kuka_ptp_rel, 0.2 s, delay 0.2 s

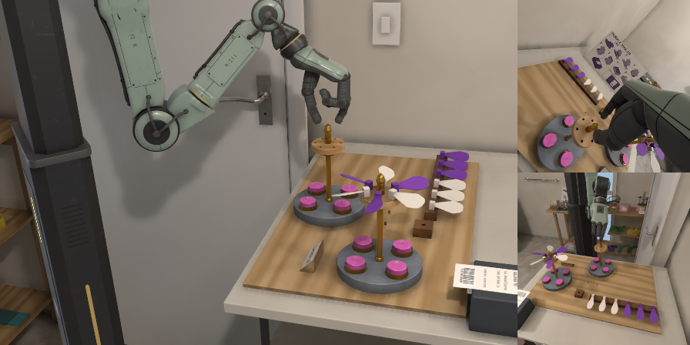R joints 16 -1 137 -14 -101 6, 462 -152 1096, -6 -9 -99, 85 -53 0, 15, tips 20 32 149, 20 80 150, 8 52 89, -13 48 80. Torso joints 801. Base. Camera -270 -1365 1622, 38 83 -42, 90 -44 -6

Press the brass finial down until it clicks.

PTP_REL {A1 0.56, A2 -0.06, A3 0.17, A4 0.74, A5 -0.07, A6 0.00}
GRIP(14.9)
